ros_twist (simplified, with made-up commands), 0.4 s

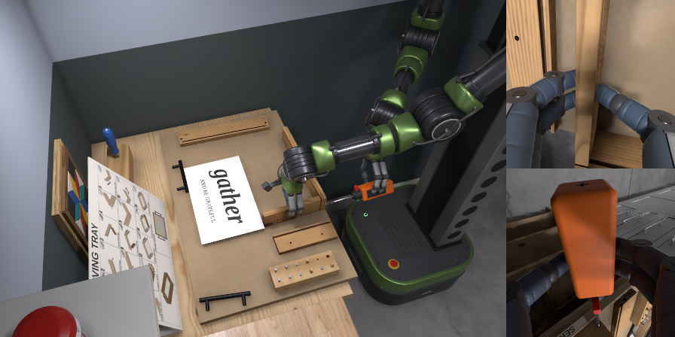R 379 123 888, 17 61 -77, -4 79 61, 35, tips 0 -26 145, 12 26 146, -12 26 146. L 652 137 914, 1 20 -98, 0 -98 -20, 8, tips 0 11 142, 12 -14 147, -12 -14 147. Base. Camera 940 790 1951, -17 -62 -77, -96 29 -3

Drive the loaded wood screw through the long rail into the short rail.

right_twist: {linear: {x: 0.002, y: -0.001, z: 0.000}, angular: {x: 0.00, y: 0.00, z: 0.00}}
right_gripper: {position: 0.020}
right_thumb: {thumb_x: 0.000, thumb_y: 0.005, thumb_z: -0.007}
right_index: {index_x: 0.000, index_y: 0.003, index_z: 0.005}
right_middle: {middle_x: 0.000, middle_y: 0.006, middle_z: 0.006}
left_twist: {linear: {x: 0.001, y: 0.000, z: -0.003}, angular: {x: 0.00, y: 0.00, z: 0.00}}
left_gripper: {position: 0.000}
left_thumb: {thumb_x: 0.000, thumb_y: 0.000, thumb_z: 0.000}
left_index: {index_x: 0.000, index_y: 0.000, index_z: 0.000}
left_middle: {middle_x: 0.000, middle_y: 0.000, middle_z: 0.000}
cmd_vel: {linear: {x: 0.000, y: 0.000}, angular: {z: 0.000}}
